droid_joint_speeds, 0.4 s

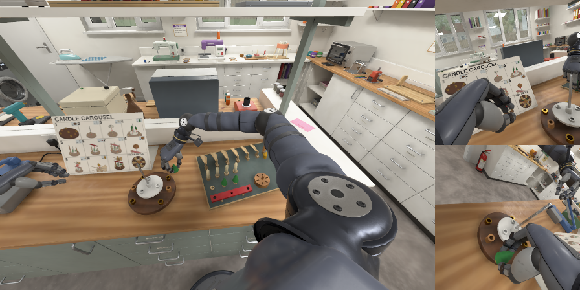R joints 75 47 -88 81 117 -59 -66, 554 -183 109, 1 3 -100, 4 100 3, 16, tips 14 28 124, 24 59 126, 6 59 125, -10 43 56, -22 42 51. L joints 64 32 -53 52 122 -61 -42, 685 152 212, -9 -62 -78, -69 60 -40, 5, tips 15 -37 125, 21 -57 126, 4 -57 126, -12 -57 122, -28 -60 109. Torso joints 782. Base. Head -41 43. Camera 112 -55 638, 55 -48 -68, -66 -75 0

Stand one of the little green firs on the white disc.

[0.05, -0.71, 0.17, -0.97, 0.05, -0.25, -0.23, 0.99, 0.000, 0.000, 0.000, 0.000, 0.000, 0.000, 0.000, 0.000, 0.000, 0.000, 0.000, 0.000, 0.000, 0.000, 0.000, 0.00, 0.00, 0.00, 0.00, 0.00, 0.00, 0.00, 0.95, 0.000, 0.000, 0.000, 0.000, 0.000, 0.000, 0.000, 0.000, 0.000, 0.000, 0.000, 0.000, 0.000, 0.000, 0.000, 0.000, 0.000, 0.000, 0.000, 0.00, 0.00]
